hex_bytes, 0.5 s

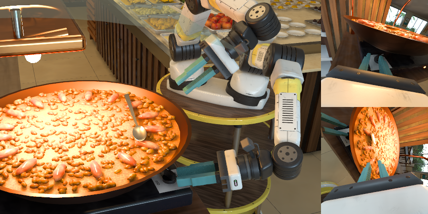R 77 425 992, -75 65 -13, -64 -76 -11, 25. L 73 608 827, -97 24 4, 4 0 100, 30. Camera 699, 1 45 89, 100 -3 0

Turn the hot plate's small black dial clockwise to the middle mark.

8007FF7FF800800800C4F812807458800800800BB1
